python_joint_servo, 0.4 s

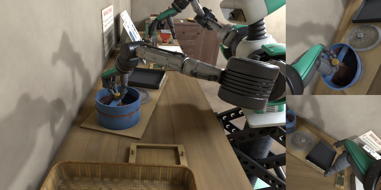R joints 129 55 -74 120 86 -98 64, 474 -151 267, 0 0 -100, 100 0 0, 96, tips 15 -12 123, 24 105 124, 6 106 125, -10 40 67, -22 39 60. L joints 135 58 -114 100 102 -51 2, 600 205 119, 1 1 -100, -81 59 0, 29, tips 14 -25 124, 24 -69 125, 6 -69 125, -10 -40 65, -22 -39 59. Torso joints 138. Base. Camera 391 866 486, 15 -87 -48, -98 -18 2
right.servo_j([2.250, 0.961, -1.291, 2.095, 1.494, -1.710, 1.111])
right.gripper.move(0.096)
right.move_thumb(0.015, -0.012, 0.123)
right.move_index(0.024, 0.105, 0.124)
right.move_middle(0.006, 0.106, 0.125)
right.move_ring(-0.010, 0.040, 0.067)
right.move_little(-0.022, 0.039, 0.060)
left.servo_j([2.349, 1.019, -1.995, 1.742, 1.786, -0.897, 0.041])
left.gripper.move(0.029)
left.move_thumb(0.014, -0.025, 0.124)
left.move_index(0.024, -0.069, 0.125)
left.move_middle(0.006, -0.069, 0.125)
left.move_ring(-0.010, -0.040, 0.065)
left.move_little(-0.022, -0.039, 0.059)
torso.move(0.138)
base.move(0.000, 0.000, 0.000)

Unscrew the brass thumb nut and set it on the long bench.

right.servo_j([2.256, 0.964, -1.300, 2.095, 1.496, -1.705, 1.109])
right.move_index(0.023, 0.106, 0.124)
right.move_ring(-0.010, 0.041, 0.066)
right.move_little(-0.021, 0.039, 0.059)
left.servo_j([2.008, 0.856, -1.613, 1.300, 2.201, -1.343, -1.062])
left.move_thumb(0.015, -0.025, 0.123)
left.move_middle(0.006, -0.068, 0.125)
left.move_ring(-0.010, -0.040, 0.066)
left.move_little(-0.022, -0.039, 0.060)
